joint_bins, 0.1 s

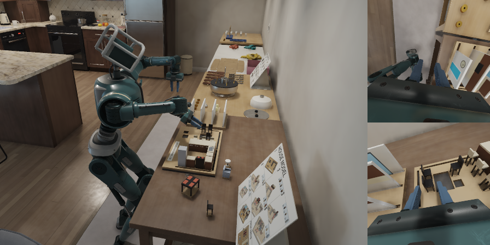R joints 93 -6 -113 95 -140 97 124, 495 48 71, 82 -22 -53, -26 -97 0, 41. L joints 126 80 -109 119 -77 102 -69, 350 361 188, -1 1 -100, 95 -32 -1, 30. Torso joints 370. Base. Camera 300 -1437 855, 6 89 -46, 100 -6 1

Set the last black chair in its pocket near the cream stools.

135 130 132 137 136 131 132 95 128 128 128 128 128 128 128 69 128 128 128 128
